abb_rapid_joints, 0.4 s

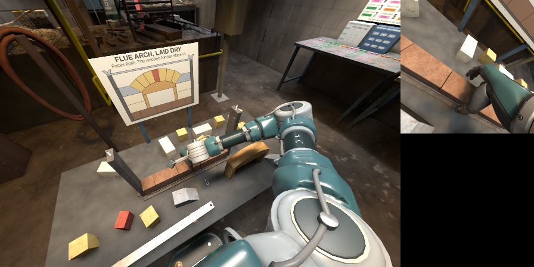R joints 73 57 -107 123 30 -63 86, 445 -145 77, -10 2 -99, 99 1 -10, 81, tips 15 0 124, 24 97 126, 7 95 126, -10 42 60, -22 40 54. Torso joints 685. Base. Camera 122 -41 684, 58 -32 -75, -48 -88 0
MoveAbsJ [73.0,56.8,-107.0,123.0,30.5,-63.0,85.9], vmax, fine, tool0;
g_MoveTo 81.3;
Set_thumb [15.1,-0.2,124.5];
Set_index [23.7,96.7,125.8];
Set_middle [6.5,95.4,125.8];
Set_ring [-10.2,41.5,60.0];
Set_little [-21.9,40.4,54.1];
Set_torso [684.7];
Set_base [0.0,0.0,0.0];

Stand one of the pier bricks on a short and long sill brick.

MoveAbsJ [85.3,63.2,-107.3,120.3,51.1,-50.0,50.0], vmax, fine, tool0;
g_MoveTo 81.6;
Set_thumb [15.2,-1.8,124.6];
Set_index [23.7,94.4,125.6];
Set_middle [6.5,95.4,124.8];
Set_ring [-10.2,40.8,65.4];
Set_little [-21.5,39.7,58.0];
Set_base [0.2,0.0,0.0];
